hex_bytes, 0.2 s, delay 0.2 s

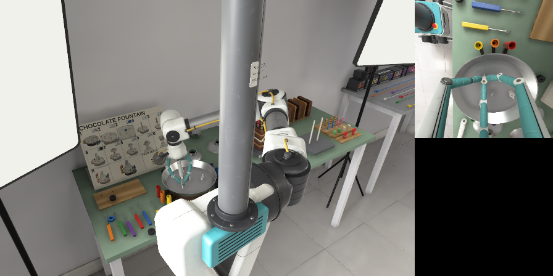R -98 808 964, 11 99 3, -19 -1 98, 11, tips 0 -11 198, 12 6 198, -10 6 198. Base. Camera 907, 0 52 85, 100 -1 0

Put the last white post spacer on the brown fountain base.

7FD7FA805800800800FFF800800800800800800800800800800800800
